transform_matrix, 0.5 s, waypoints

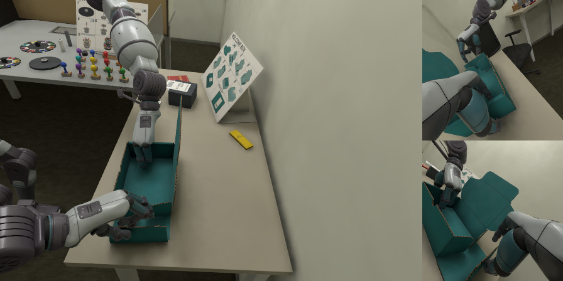R 754 -365 834, 45 15 -88, 72 52 46, 31, tips 21 22 153, 21 94 155, 9 54 93. L 717 -86 772, 1 -3 -100, -8 100 -3, 32, tips 22 -23 153, 21 -95 155, 9 -55 93. Base. Camera 872 -649 1384, 9 74 -67, 99 -2 11
right matrix: -0.523 0.721 0.455 0.754 0.843 0.518 0.147 -0.365 -0.130 0.460 -0.878 0.834; gripper: 0.031; thumb: 0.021 0.022 0.153; index: 0.021 0.094 0.155; middle: 0.009 0.054 0.093
left matrix: -0.996 -0.084 0.011 0.717 -0.084 0.996 -0.029 -0.086 -0.009 -0.030 -1.000 0.772; gripper: 0.032; thumb: 0.022 -0.023 0.153; index: 0.021 -0.095 0.155; middle: 0.009 -0.055 0.093
base: 0.000 0.000 0.000

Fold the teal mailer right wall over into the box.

right matrix: -0.690 0.586 0.425 0.755 0.708 0.668 0.229 -0.368 -0.150 0.459 -0.876 0.830; gripper: 0.028; thumb: 0.021 0.025 0.153; index: 0.022 0.090 0.154; middle: 0.008 0.054 0.093
left matrix: -0.996 -0.092 0.006 0.716 -0.092 0.996 -0.001 -0.084 -0.006 -0.001 -1.000 0.752; gripper: 0.040; thumb: 0.022 -0.023 0.154; index: 0.019 -0.115 0.155; middle: 0.009 -0.052 0.093
